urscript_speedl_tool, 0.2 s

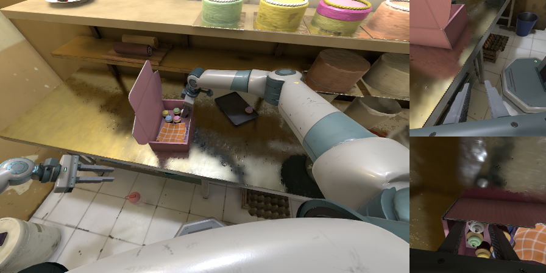R -114 625 620, -32 93 15, -17 10 -98, 50. L -404 624 243, 67 70 24, 33 0 -94, 33. Base. Head -12 54. Camera 661, 0 81 58, 100 0 0

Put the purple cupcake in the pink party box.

speedl(in_tool([-0.020, -0.007, -0.067, 0.00, 0.00, 0.00]), a=5) # right
rq_move(155) # right
speedl(in_tool([0.000, 0.000, 0.000, 0.00, 0.00, 0.00]), a=5) # left
rq_move(189) # left
set_base([0.000, 0.000, 0.00])
set_head([0.00, 0.00])
